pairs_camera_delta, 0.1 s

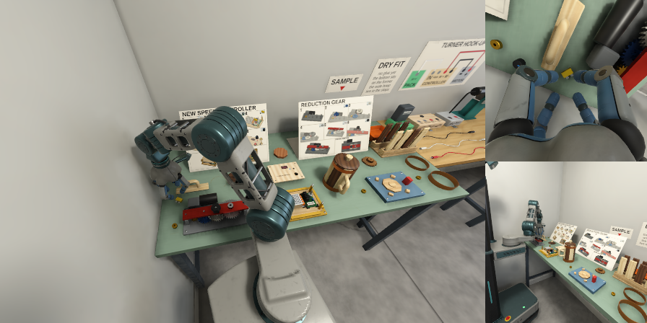R -286 117 750, 0 70 71, -12 71 -70, 45, tips 0 -32 157, 32 0 157, 0 32 158, -32 0 158. Base. Camera 698, 0 -70 -71

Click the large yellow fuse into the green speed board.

position x=+1 y=+0 z=+0 grip=-7 thumb thumb_x=+0 thumb_y=+8 thumb_z=+1 index index_x=-4 index_y=+0 index_z=+0 middle middle_x=+0 middle_y=+0 middle_z=+0 ring ring_x=+4 ring_y=+0 ring_z=+0 | base forward=+0 left=+0 turn_left=+0.0
